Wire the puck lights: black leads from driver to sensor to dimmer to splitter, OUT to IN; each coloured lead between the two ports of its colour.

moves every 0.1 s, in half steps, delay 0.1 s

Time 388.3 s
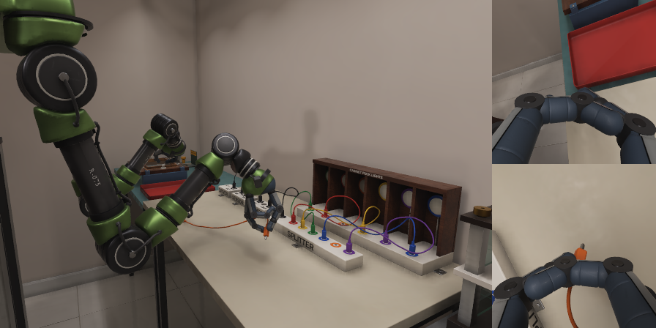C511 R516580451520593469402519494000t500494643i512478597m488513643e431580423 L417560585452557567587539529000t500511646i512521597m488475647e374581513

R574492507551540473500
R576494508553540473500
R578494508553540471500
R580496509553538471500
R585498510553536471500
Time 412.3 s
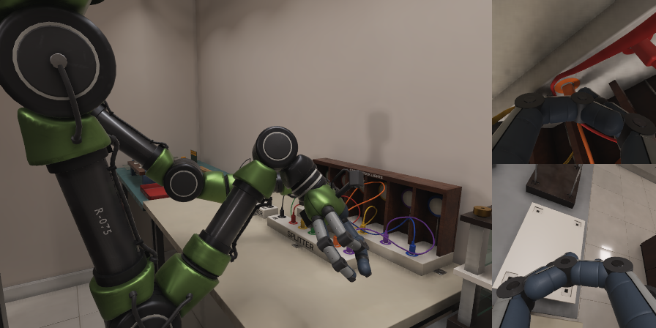C511 R544560361533558425431461440000t500496643i512478597m488525647e460581362 L578593504555581521515466593000t500512646i512521597m488475646e459550460

L453416493
L451384491
L453362491
L451358491500498500500
L432372498500496498500
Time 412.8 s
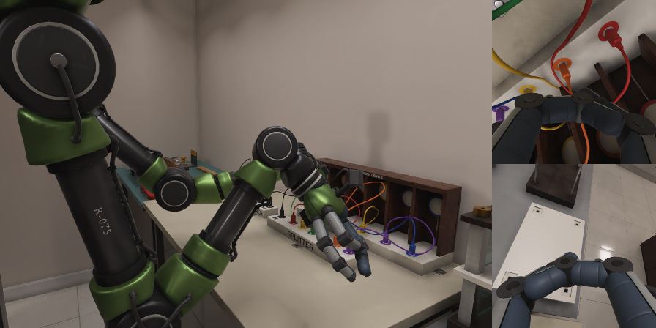C511 R544560361532558425431461440000t500496643i512478597m488525647e460581362 L570576503556580521515466593000t500511646i512521597m488475646e453556459

L405396507501492494500
L376430516502490489500
L359458522501488487500
L350482526503486485500
L347498531503484485500
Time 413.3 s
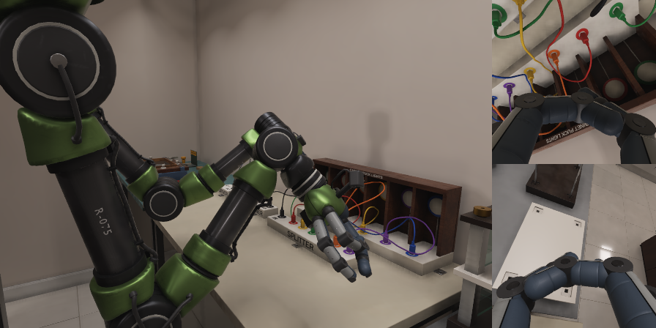C511 R544560361532558425431461440000t500496643i512478597m488525647e460581362 L550555504559577524508465593000t500511646i512521597m488475646e444564459

L347512533504484485500
L348520537506484484500
L351528538508482484500
L353536540508482484500
L358542543509482486500
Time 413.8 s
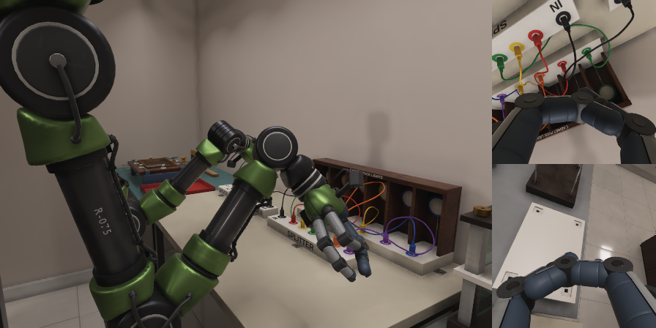C511 R544560361532558425431461440000t500496643i512478597m488525647e460581362 L518557511564569533493462592000t500511646i512521597m488475646e418578456

L361548544511484485500
L363552546511484487500
L363554546511486487500
L363554546512486489500
L365552545510488491500
